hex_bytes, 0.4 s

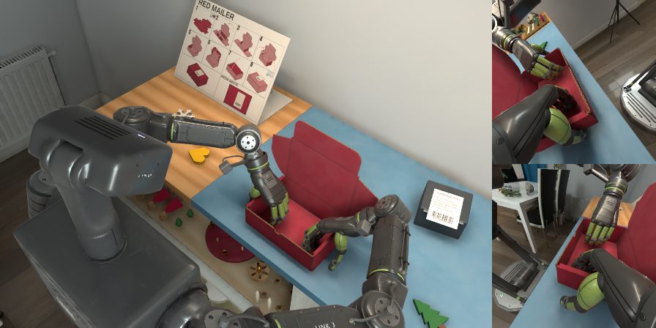R 182 1004 655, -33 87 -37, -74 0 67, 61, tips 16 8 124, 21 85 126, 4 83 125, -12 83 122, -29 88 110. L 43 1013 793, -15 99 -4, -73 -8 68, 49, tips 16 -14 124, 21 -78 125, 5 -79 125, -12 -79 121, -28 -81 109. Base. Camera 1893, 0 72 70, 100 0 0

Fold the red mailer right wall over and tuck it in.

9DF7824EB64F60F8EE55E80080080080080080080080E8017FB8177FE80580C7F58087FF7FC800800800A5A800800800800800800800800800800800800800800800800800800
